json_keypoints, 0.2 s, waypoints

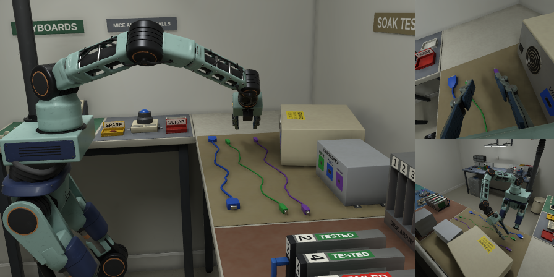R 635 166 87, 9 76 -64, 99 -12 0, 52. Camera 387 -1313 481, 7 96 -28, 100 -8 -3
{"arm": {"points": [623.8, 75.0, 164.5, 599.1, 170.3, 87.0, 670.7, 161.7, 87.2]}}

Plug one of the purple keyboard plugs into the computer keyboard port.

{"arm": {"points": [629.4, 79.1, 161.5, 616.3, 173.1, 84.1, 665.1, 167.2, 84.2]}}
